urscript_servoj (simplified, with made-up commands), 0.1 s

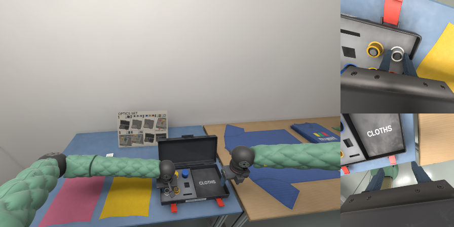R joints 93 65 -123 134 -112 67 -115, 503 -296 182, 0 0 -100, 13 -99 0, 70. L joints 57 35 -95 118 54 -83 95, 520 29 51, 0 1 -100, -13 99 1, 29. Torso joints 857. Base. Camera 152 -1 836, 83 2 -55, 2 -100 0
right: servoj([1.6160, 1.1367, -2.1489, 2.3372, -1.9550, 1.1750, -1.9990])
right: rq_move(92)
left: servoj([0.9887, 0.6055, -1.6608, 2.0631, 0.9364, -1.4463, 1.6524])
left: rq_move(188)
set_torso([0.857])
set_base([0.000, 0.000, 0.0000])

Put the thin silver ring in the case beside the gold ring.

left: servoj([0.9811, 0.6040, -1.6641, 2.0536, 0.9277, -1.4384, 1.6486])
left: rq_move(214)
set_base([0.000, 0.000, -0.0001])
